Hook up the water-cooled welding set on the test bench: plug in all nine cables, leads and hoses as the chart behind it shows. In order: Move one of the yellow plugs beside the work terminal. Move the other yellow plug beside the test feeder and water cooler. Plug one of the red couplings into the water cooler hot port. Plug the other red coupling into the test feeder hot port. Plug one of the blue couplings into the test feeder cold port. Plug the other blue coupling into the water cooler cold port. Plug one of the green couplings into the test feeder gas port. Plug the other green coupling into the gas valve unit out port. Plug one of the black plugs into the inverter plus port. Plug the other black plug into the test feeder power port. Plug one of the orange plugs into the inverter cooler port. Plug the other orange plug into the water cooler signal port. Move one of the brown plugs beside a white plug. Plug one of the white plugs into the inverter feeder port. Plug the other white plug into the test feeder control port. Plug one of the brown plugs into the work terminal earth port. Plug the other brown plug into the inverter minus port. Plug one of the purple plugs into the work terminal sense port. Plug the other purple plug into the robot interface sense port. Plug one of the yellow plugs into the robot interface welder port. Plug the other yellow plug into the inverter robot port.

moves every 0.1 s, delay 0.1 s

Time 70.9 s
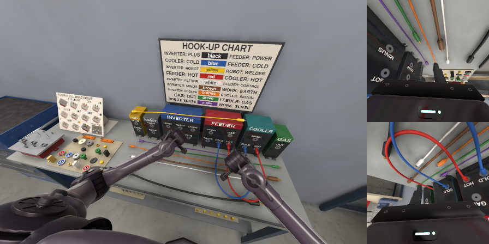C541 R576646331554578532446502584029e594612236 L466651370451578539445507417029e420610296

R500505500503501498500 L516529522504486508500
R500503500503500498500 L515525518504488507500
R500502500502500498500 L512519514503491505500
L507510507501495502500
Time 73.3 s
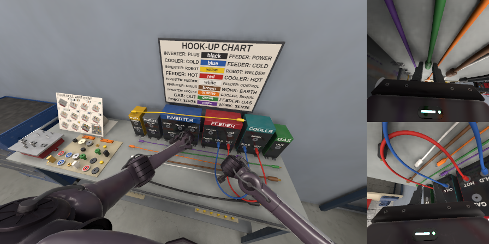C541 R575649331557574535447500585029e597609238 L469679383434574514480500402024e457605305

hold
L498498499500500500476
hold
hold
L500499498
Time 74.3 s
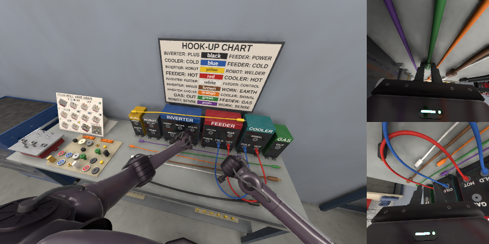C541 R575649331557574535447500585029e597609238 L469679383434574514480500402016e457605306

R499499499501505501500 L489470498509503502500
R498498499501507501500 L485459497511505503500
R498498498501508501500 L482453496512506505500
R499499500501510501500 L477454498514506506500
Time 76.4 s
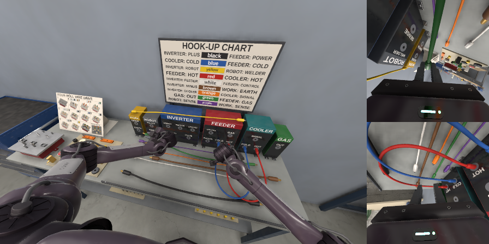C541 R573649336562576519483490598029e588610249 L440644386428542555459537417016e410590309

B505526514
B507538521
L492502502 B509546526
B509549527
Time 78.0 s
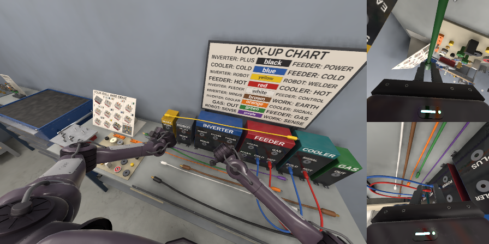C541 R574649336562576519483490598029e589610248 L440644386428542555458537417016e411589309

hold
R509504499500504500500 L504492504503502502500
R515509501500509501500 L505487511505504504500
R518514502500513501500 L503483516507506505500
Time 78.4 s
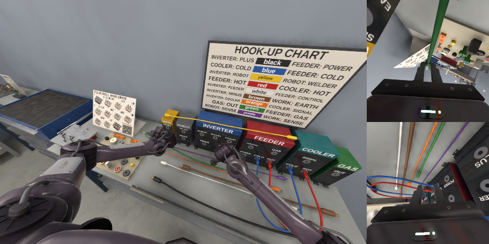C541 R577651336563576514490490599029e587610250 L441641389429538559455539420016e411587311

R518519501499515501500 L500482517508507506500
R513523501499516500500 L491483514507507505500
R506525500498516500500 L483485510505507504500
R501522499498514500500 L480489506504506503500
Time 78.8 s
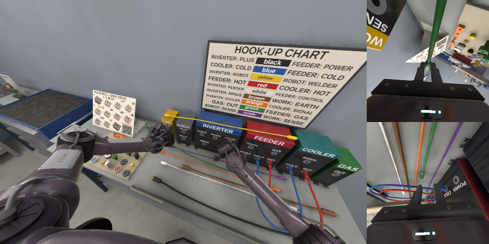C541 R582661337564577496515493599029e580610254 L438634395433526570443543430016e407578313

R499518499499510499500 L483492504503505502500
R500510498500505500500 L491495502
hold
R502500498500500500500 L502498498
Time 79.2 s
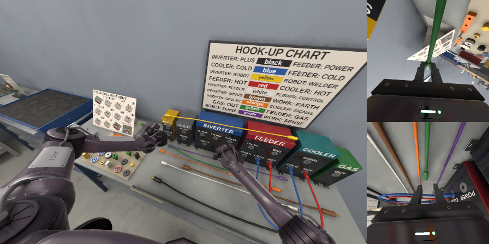C541 R583666337563577489524493597029e577610257 L433632397436523573440544434016e405575312

hold
hold
hold
hold
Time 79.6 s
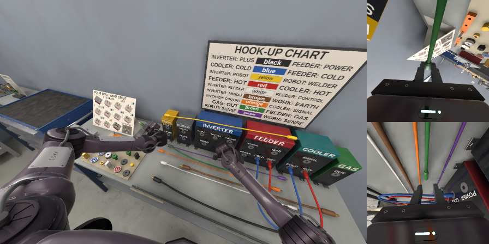C541 R583666337564576489524494597029e576610258 L433632397436523573440544433016e404575312

R500499500 L500498497
hold
hold
hold
R508509497496506500493
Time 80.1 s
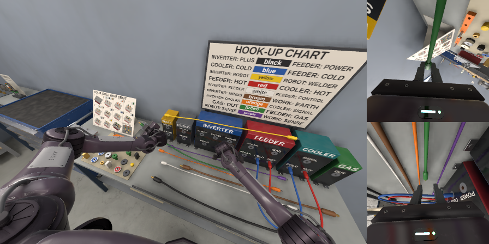C541 R583666337564576489524494597029e576610258 L433632397436523573440544433016e404575312

R514520494493511499500
R512524494495508499500
R507522496
R504513497
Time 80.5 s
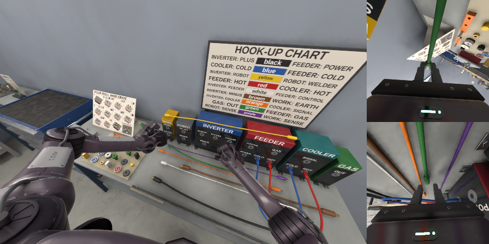C541 R587674336563574477535500594022e570609262 L433632397436523573440544433016e404575312

R502504498 L501497497
R501502499
R501503499
R500502499
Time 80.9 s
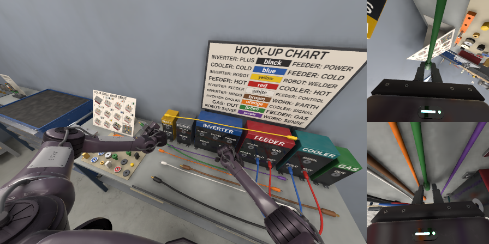C541 R588678336562575477535500594022e568609263 L433632397436523573440544433016e404575312

hold
hold
R501499498501500500478
hold
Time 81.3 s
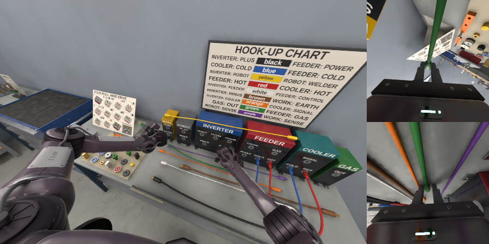C541 R587679336562575477535500594022e568609263 L433632397436523573440544433016e404575312

R501499498500500500500
hold
hold
hold
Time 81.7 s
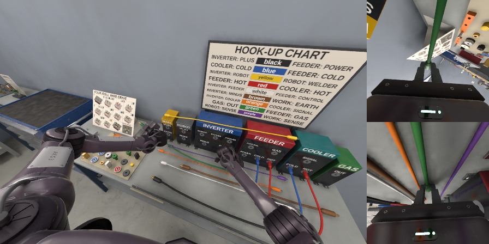C541 R588679336563575477535500594016e568609263 L433632397436523573440544433016e404575312

hold
hold
R501499497
hold
R501499498
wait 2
R501486500502495500500 L504495492498503500500
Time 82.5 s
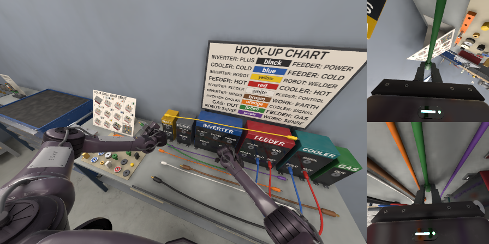C541 R588679335563575477535500594015e568609263 L433632397436523573440544433016e404575312

R500471502503490500500 L509491484495506500500
R500461501504487500500 L512487478494508500500
R500455502504485500500 L513485475493508500500
R500453504504484499500 L514485475491509500500
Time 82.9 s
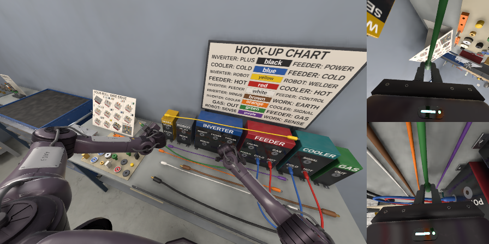C541 R587668337565575489522496598015e578610257 L436629391442528577434540436016e399571309

R499453505505484499500 L514487475491509500500
R498452505505484500500 L514487476492509500500
R498453504504483500500 L516487476492509500500
R497456499504483499500 L521486476491509501500
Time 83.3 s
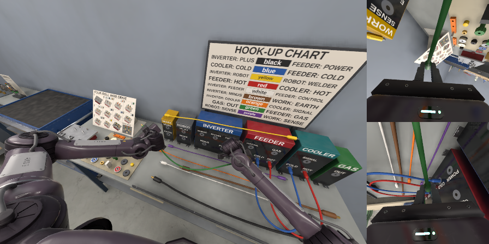C541 R587647339565575511496488599015e590607251 L442623381453539579426531441016e391571303

R495458492504484498500 L528486476491510501500
R492462486503484497500e513498484 L537486478492510502500
R490465482502484496500 L542487480492510504500
R489466480501484495500 L545486482491511504500
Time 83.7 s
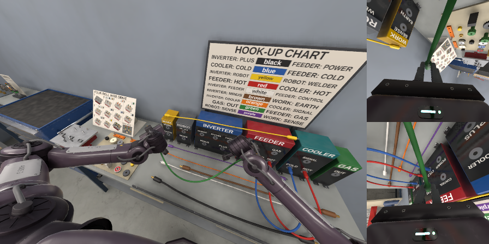C541 R584628337562571532470484594015e597606244 L454617371464549580416522449016e390576300

R489467480501484495500 L545487481491511504500
R490471482501487496500 L538489483492509503500
R492477485501490497500 L530491486494507502500
R495488491501494499500 L516495492497504501500
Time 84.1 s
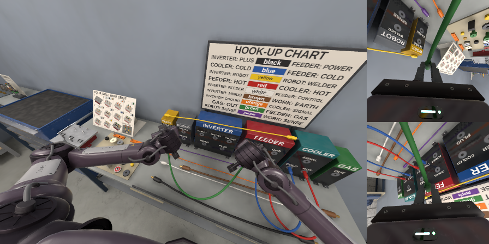C541 R578614329557566548447485584015e602604236 L472612363474557578408510462016e399585304

R498496497 L505498497
hold
hold
hold
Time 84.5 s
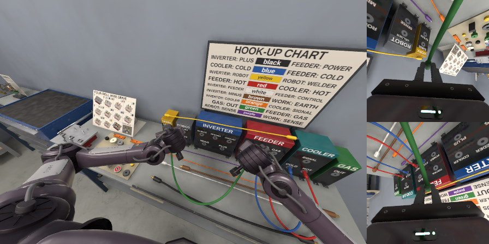C541 R577611327555565552443485581015e603604234 L477611361476559577407508465016e402587306

hold
hold
R499500498
R499500499
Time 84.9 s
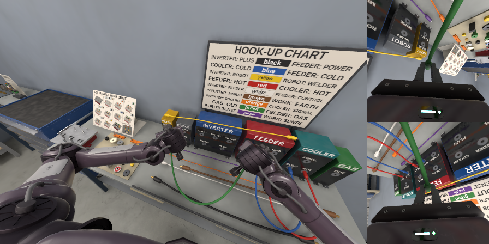C541 R577611327555565552443485581015e603604234 L477611361476559577407509465016e402586306

hold
hold
hold
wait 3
B500497499
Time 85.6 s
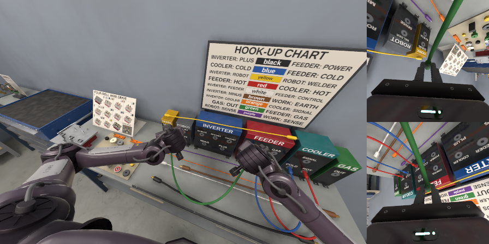C541 R577611327555565552443485581015e603604234 L477611361476559577407508465016e402586306

B500489496
B500478491
B500467486
L507497497500500501500 B499457482
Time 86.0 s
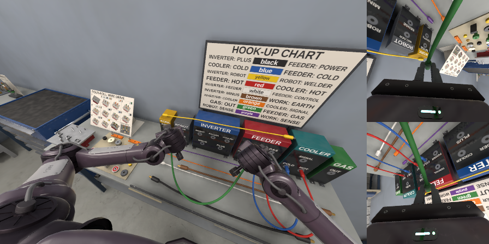C541 R578611327556565551443486581015e606604233 L478611361477559577407509465016e405586305

L505498497 B499449479
B499444477
B499442476
B499442476
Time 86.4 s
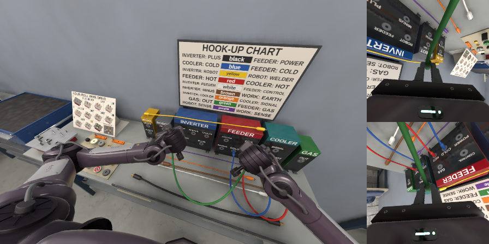C541 R577611327555565552443485581015e606604232 L477611361476559577407508465016e406586305

B499445477
B499449479
B499456481
B500464485
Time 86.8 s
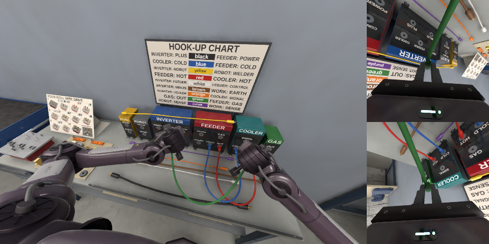C541 R577611327555565552443485581015e602604234 L476611361476559577407508465016e401586306

B500475489
B500486494
hold
hold
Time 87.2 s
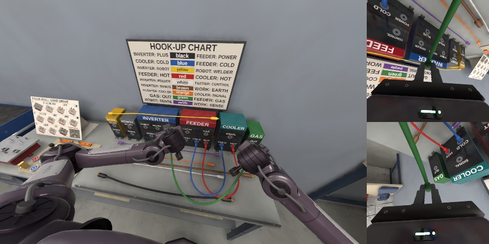C541 R576611328555566552443485581015e601604235 L476611362476559577407508465016e400587306

hold
hold
hold
hold
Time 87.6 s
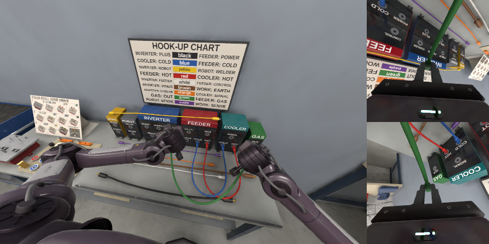C541 R577611327556565551443485581015e604604234 L477611361476559577407508465016e403587305

hold
hold
hold
hold
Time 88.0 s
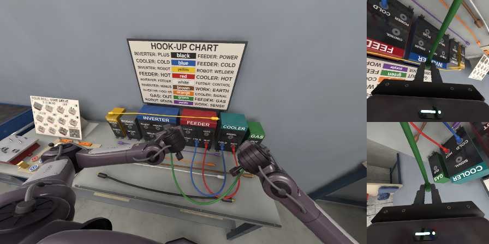C541 R577611327555565552443485581015e603604234 L477611361476559577407508465016e402587306

hold
hold
hold
hold
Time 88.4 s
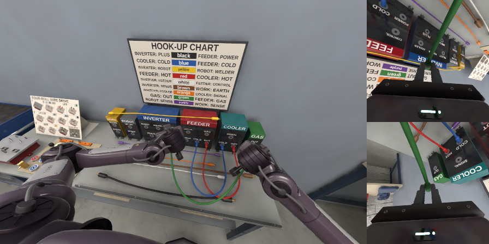C541 R577611327555565552443485581015e603604234 L477611361476559577407508465016e402587306

hold
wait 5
R508505505500496499500 L515502499499503501500
R517511512499491497500 L532505499498507501500
R524516518498487496500 L545507500497510501500
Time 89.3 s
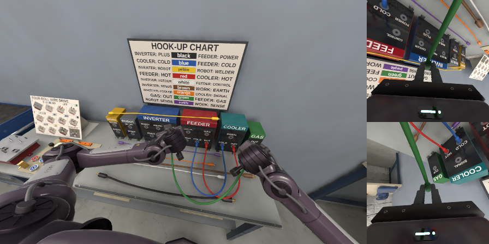C541 R578612329555565553441486579015e604604233 L479612362477560577406507467016e405588306

R527518521498485496500 L552507500497511502500
R528519521498484495500 L554508499497511502500
R528519520499484495500 L553508499496512501500
R526519520499484495500 L552509499496512501500
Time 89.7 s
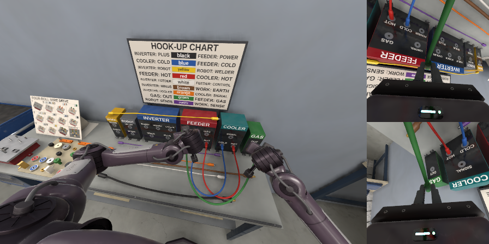C541 R590620338546564561424493565015e599610224 L501615362487563577402503481016e420595311

R525520520498484495500 L550511500497512502500
R522526521496484497500e485510506 L544518504496512501500
R517534520495484499500 L536528507495512500500
R510541518494484502500 L524538511495511500500
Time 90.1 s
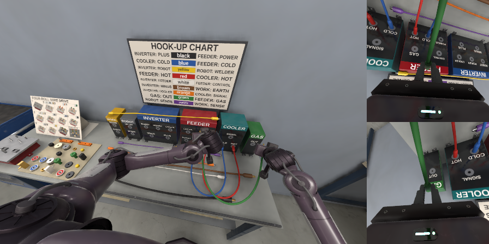C541 R601630347534564569410501544015e591616222 L523621363499567574400500499016e436603309

R504545516492485503500 L514543514495510500500
R501540514492487503500 L507541513495509500500
R500531510494490503500 L504534509496507500500
R500516504497495502500 L502519504
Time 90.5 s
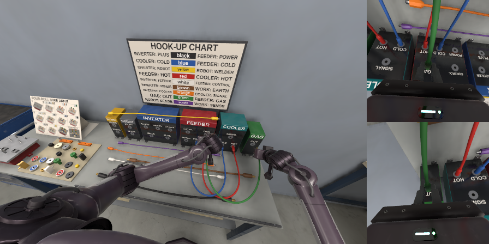C541 R605650355516572567403501523015e588617229 L532639368510573567401499515016e443612299

hold
hold
L497499499
hold
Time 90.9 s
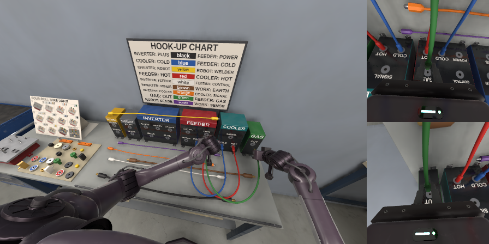C541 R605654356512574566402499518015e588616232 L533644369512574566402500518016e444614297

hold
R499499501 L498499501
L498499501
hold
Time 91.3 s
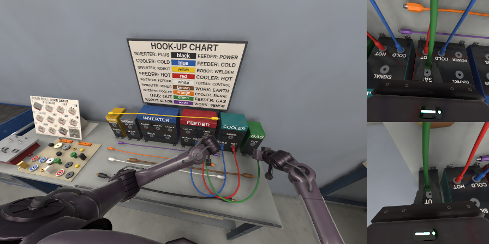C541 R605654356512574566402500518015e588616232 L533644370512574566402500518016e444614297

hold
R499498508 L499498507
R499497516 L500496515
R500497517 L501497516
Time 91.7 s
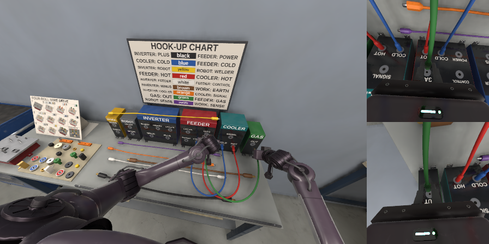C541 R605654358512574566402499518015e588616234 L533644372512574566402500518016e444614298

R500499513 L501499513
R500498510 L501498509
R501498507 L500497508
R500498507 L500499508
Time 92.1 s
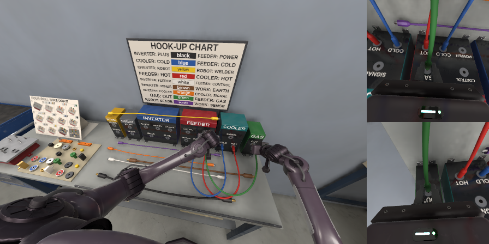C541 R606654364512574566402499518015e587614240 L534644377512574566402500518016e448613298

R500498508 L501499508
R501499511 L501499510
R501499513 L501499513
R501499513 L501499513
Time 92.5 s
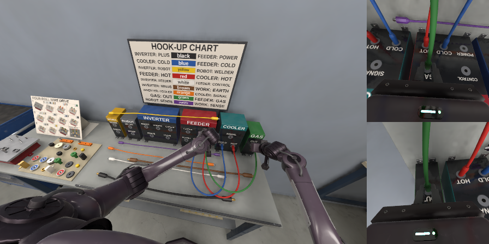C541 R607654369512575565402500518015e588612246 L535643382511575566402499518016e452612300

R501499515 L502499515
R502499515
hold
L501499510
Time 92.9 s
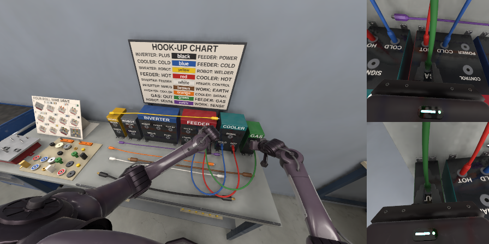C540 R608654372512575565402500518015e588611251 L535644385511575565402499518016e454612302

R501499510
R500499509 L501499508
R500499507 L500499506
R499499505 L500499504
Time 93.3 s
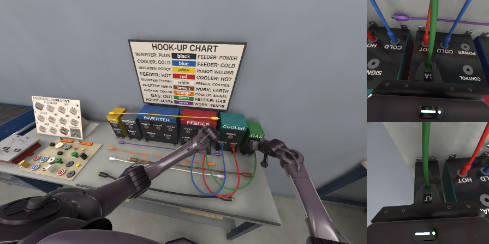C540 R608654371512575565402500518015e588611250 L535644385511575565402499518016e454612302

R499499503 L499499502
R499499503 L499499502
hold
hold
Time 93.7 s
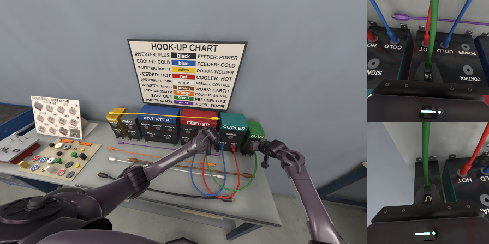C541 R607654370512575565402500518015e587612247 L535644383511575566402499518016e452612300

R499499502 L499499501
R499499501501500500514 L499499500501500499513
hold
hold
hold
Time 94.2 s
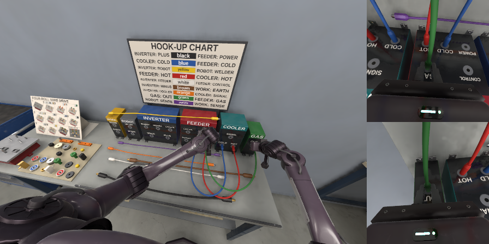C541 R607654369512575565402500518015e587612246 L535643383512574566402500518016e451612299

hold
hold
R498496496 L498497496
R498487489 L497488489
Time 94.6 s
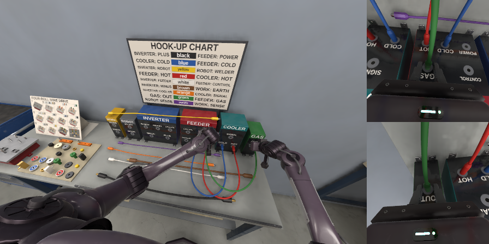C541 R607654369512574566402499518029e587612245 L535643382512574566402500518029e451612299

R497477481499500499500 L496477481
R495467473 L494468474
R494462468500500500507 L490463470499500500507
R497465466501504500500e499506484 L478466472495497498500
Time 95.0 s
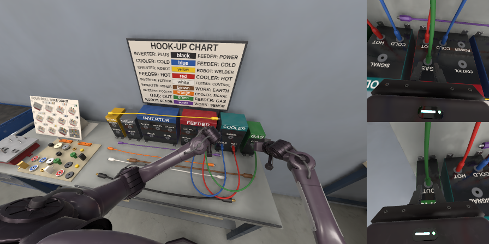C541 R606642360513575565402500518029e587615237 L533632373512574566402500518029e446613298

R498472467501509499500 L466473476492494495500
R494480471500512499500 L456482480490492494500
R488486475500514500500 L450489484490490495500
R486490482500514500500 L446494487494487497500
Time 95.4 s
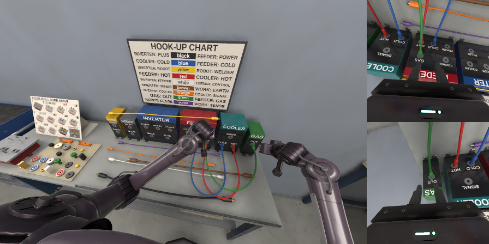C541 R604631347523574564405501532036e584619230 L517622364512581558401509509036e441619289

R485494488500514499500 L444498488499484499500
R482496490500514499500 L444500489500483500500
R480497490501514500500 L444501489500483501500
R479497490501514500500 L443501489501482501500
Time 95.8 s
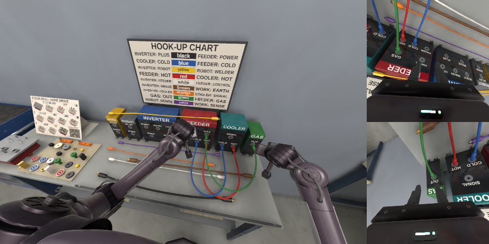C541 R598629342535573558413502550036e586619227 L497621359503582557401511489036e428619286

R479497490500513500500 L443501488501482500500
R478497490500513500500 L444502488500483500500
R478497490500513500500 L446502489500483501500
R481497491500511500500 L452501490500485501500
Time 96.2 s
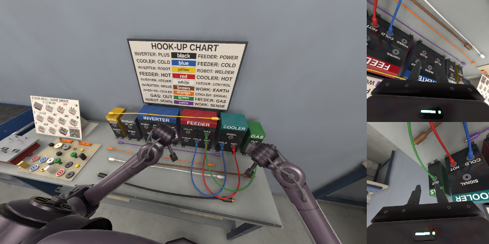C541 R589628338546573550426501567036e591615230 L472621355488582557407511464036e410615280

R485498493500509500500 L461500492500488500500
R492499495500505500500 L478500495500493500500
hold
R501500499500500500500
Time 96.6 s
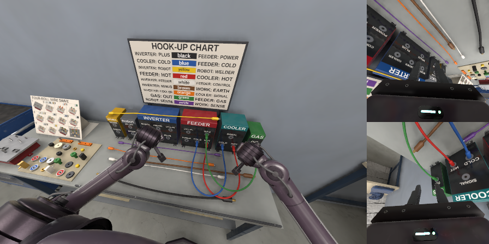C541 R583627335553573544436501576036e593613234 L456622352479582554415512449036e401611274

hold
hold
hold
hold
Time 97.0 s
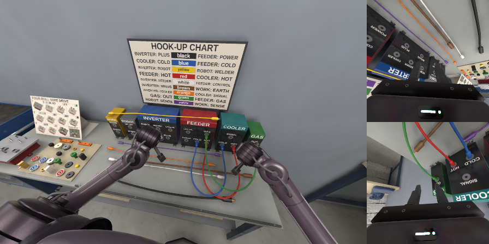C541 R582628335553573543436501577036e592613235 L456622352478582554415511448036e401611274

R500499498 L500499497
L501499496
hold
hold
